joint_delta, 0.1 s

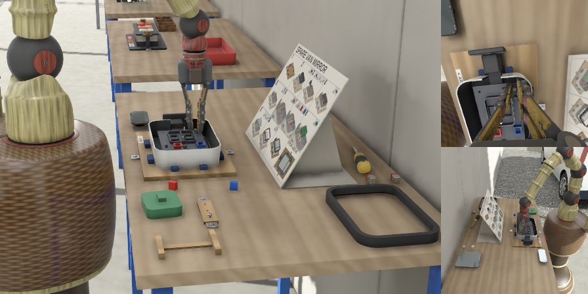R joints -3 3 38 107 0 32 119, 478 26 60, 0 -1 -100, 90 -43 0, 13. Torso joints 229. Base. Camera -467 -1617 658, 50 80 -33, 85 -53 1

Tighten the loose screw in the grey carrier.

R499496501506500497189499 B500500500
